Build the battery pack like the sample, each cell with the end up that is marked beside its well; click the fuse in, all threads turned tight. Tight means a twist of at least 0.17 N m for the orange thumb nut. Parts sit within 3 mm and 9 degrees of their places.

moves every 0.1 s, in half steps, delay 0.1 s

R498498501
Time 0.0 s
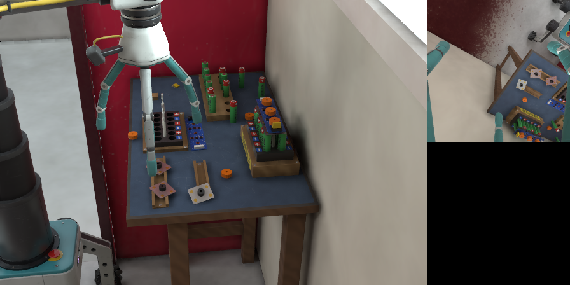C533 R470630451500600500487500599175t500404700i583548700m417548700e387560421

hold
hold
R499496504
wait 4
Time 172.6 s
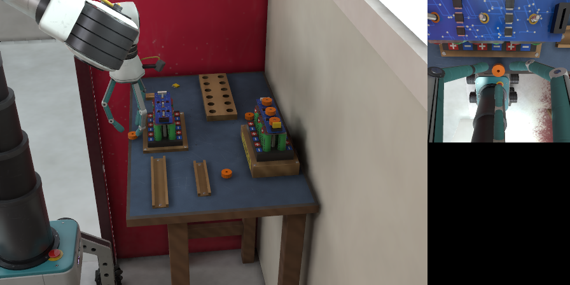C533 R444695564500600500461500408040t500474699i523513700m477513700e449595477

R498524501t500503500i497498500m503498500
R498512501t500504500i496498500m503498500
Rt500501500i498499500m501499500
Rt500506499i492495498m508495498
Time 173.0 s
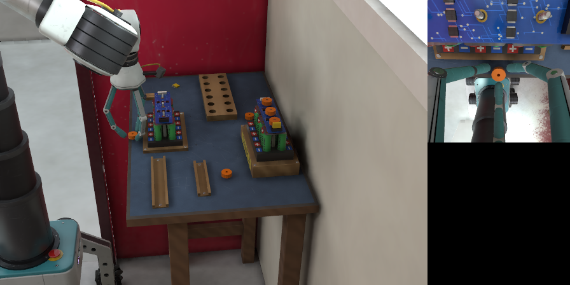C533 R444699564500600500461500408032t500477699i519511699m481511699e448597478

Rt500501500i498499500m502499500
Ri501501501m498501501
Rt500503501i498499501m498501501
Rt500504500
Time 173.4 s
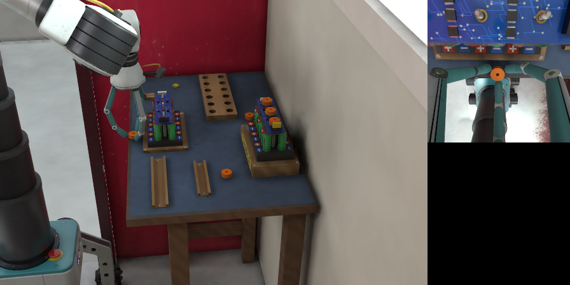C533 R444699564500600500461500408027t500480699i516509699m482510699e448597478

Rt500505500i496497500m499500500
Rt500505500i496497500
Ri496497500
Rt500501499i498499499m502499499
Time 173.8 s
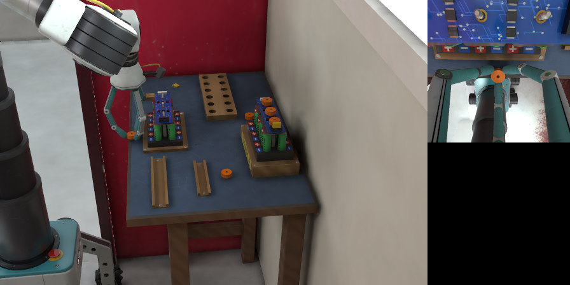C533 R444699564500600500461500408021t500485700i512507700m481510699e448597478

Rt500504498i493496497m509495498
Rt500506498i491495496m511494497
Rt500505498i493496497m508496498
Ri493497498
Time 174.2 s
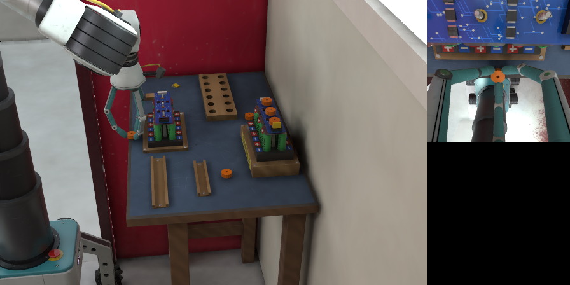C533 R444699564500600500461500408019t500485699i511506699m483510699e448597478

Rt500504499
Rm507496498
hold
hold
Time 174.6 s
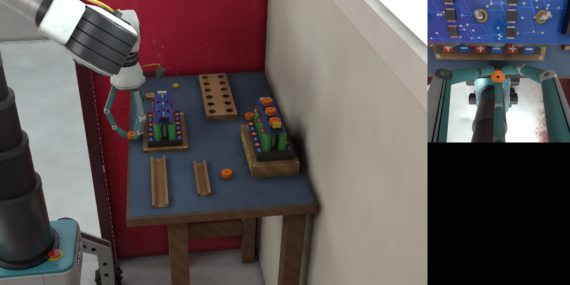C533 R444699564500600500461500408019t500485699i511506699m483510699e448597478

R498484501
R499464502
R507432504500498500500
R518408509500494500500
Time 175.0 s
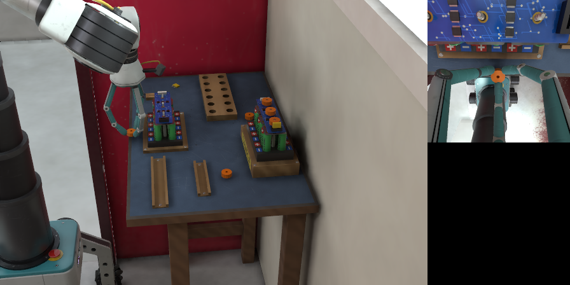C533 R444694564500600500461500408019t500485699i511506699m483510699e449594477

R541398516500486500500
R564404522498480499500
R582414527498476499500
R585428530500474500500
